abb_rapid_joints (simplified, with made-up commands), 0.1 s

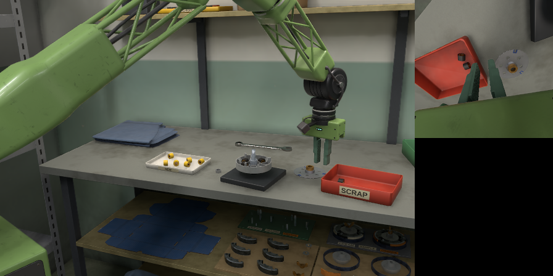R joints 11 56 81 0 44 -12, 990 -180 62, 0 0 -100, -2 100 0, 19. Torso joints 725. Base. Camera -60 -734 511, 69 66 -30, 68 -73 -4
MoveAbsJ [11.0,55.8,80.7,0.0,43.5,-12.2], v10, fine, tool0;
g_MoveTo 18.8;
Set_torso [725.1];
Set_base [0.0,0.0,0.0];

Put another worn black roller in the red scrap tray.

MoveAbsJ [8.4,53.7,84.9,0.0,41.4,-3.6], v300, fine, tool0;
Set_base [0.1,0.0,0.0];
